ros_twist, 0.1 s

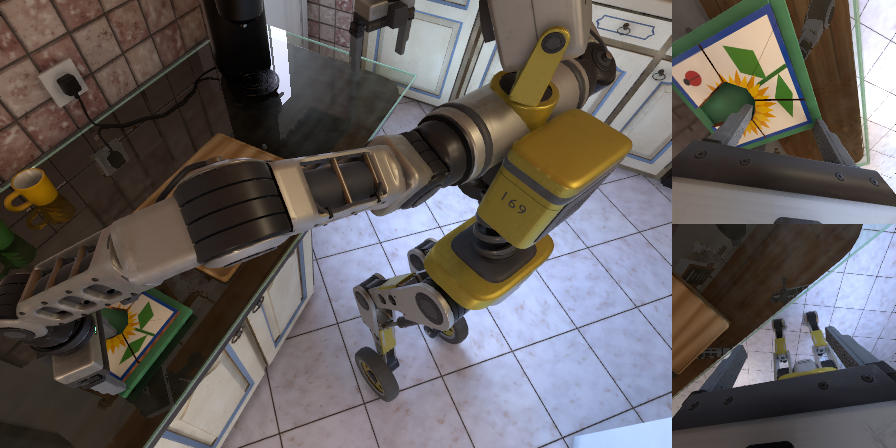R 340 31 1128, 0 0 -100, 0 -100 0, 110. L 143 715 938, 0 1 -100, -99 16 0, 85. Base. Camera -189 540 1551, 45 -36 -82, -59 -81 3

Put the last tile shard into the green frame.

right_twist: {linear: {x: 0.000, y: 0.000, z: 0.000}, angular: {x: 0.00, y: 0.00, z: 0.00}}
right_gripper: {position: 0.110}
left_twist: {linear: {x: 0.003, y: -0.003, z: 0.098}, angular: {x: 0.00, y: 0.00, z: 0.00}}
left_gripper: {position: 0.085}
cmd_vel: {linear: {x: 0.000, y: 0.000}, angular: {z: 0.00}}
